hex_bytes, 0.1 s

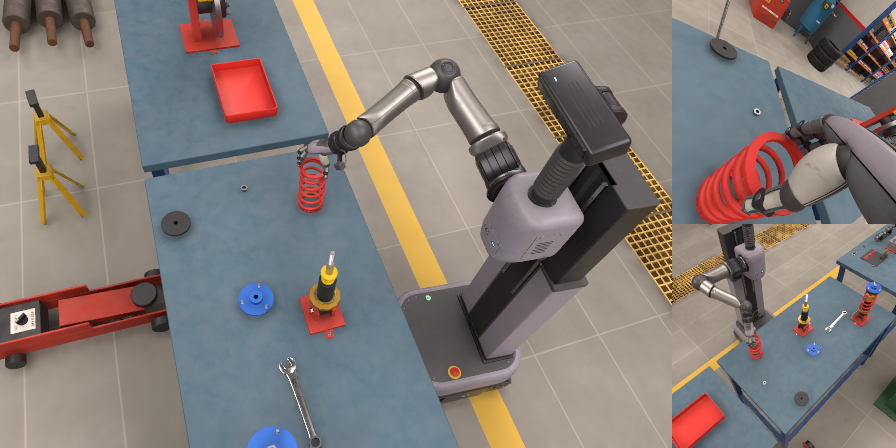R 47 1179 954, -8 99 -12, -89 -2 45, 70, tips 15 -1 105, 18 81 106, 2 83 105, -11 80 102. Base. Camera 1349, 8 83 55, 100 -9 0

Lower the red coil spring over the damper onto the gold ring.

81081A7618008008005008008008008008008008008008008087F37F7800800800
